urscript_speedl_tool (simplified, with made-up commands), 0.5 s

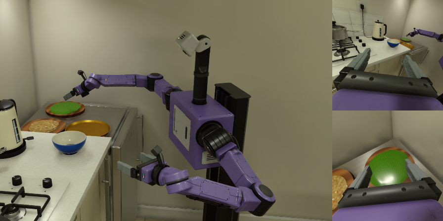R -527 821 2209, -73 56 38, 46 0 89, 94. L -93 682 1201, -72 7 69, 69 5 72, 94. Base. Camera 928, 1 38 93, 100 -3 0

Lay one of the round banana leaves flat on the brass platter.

right: speedl(in_tool([-0.033, 0.060, 0.107, -0.08, 0.03, 0.05]), a=5)
right: rq_move(193)
left: speedl(in_tool([0.000, 0.000, 0.000, 0.00, 0.00, 0.00]), a=5)
left: rq_move(0)
set_base([0.000, 0.000, 0.000])
